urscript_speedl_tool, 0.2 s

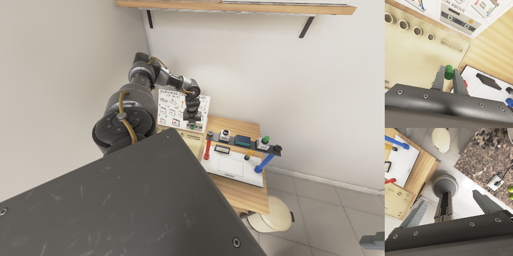R 340 297 -53, 0 100 0, 53 0 -85, 110. L 0 646 586, 1 100 1, 100 0 -8, 19. Base. Head 58 49. Camera 833, 0 75 66, 100 0 0

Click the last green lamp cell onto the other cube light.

speedl(in_tool([0.000, 0.000, 0.000, 0.00, 0.00, 0.00]), a=5) # right
rq_move(0) # right
speedl(in_tool([-0.081, 0.075, -0.210, 0.01, -0.02, 0.05]), a=5) # left
rq_move(255) # left
set_base([0.000, 0.000, 0.00])
set_head([0.00, 0.00])
